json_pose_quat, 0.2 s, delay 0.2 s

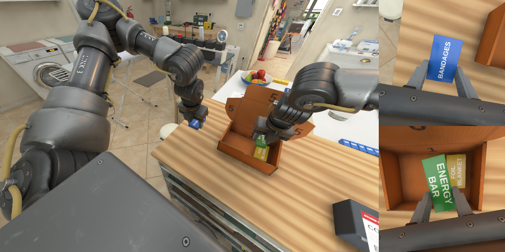R 551 -22 131, 25 5 -97, 21 -98 0, 39. L 472 251 141, 26 1 -97, 2 -100 0, 49. Base. Head 34 46. Camera 117 45 546, 58 39 -72, 56 -83 0
{"right": {"position": [0.551, -0.022, 0.131], "rotation": [0.014, -0.986, -0.103, -0.128], "gripper": 0.039}, "left": {"position": [0.472, 0.251, 0.141], "rotation": [0.003, -0.991, -0.009, -0.131], "gripper": 0.049}, "base": [0.000, 0.000, 0.000], "head": [0.593, 0.804]}

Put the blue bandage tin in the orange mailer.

{"right": {"position": [0.561, -0.008, 0.123], "rotation": [0.008, -0.990, -0.055, -0.129], "gripper": 0.036}, "left": {"gripper": 0.046}}
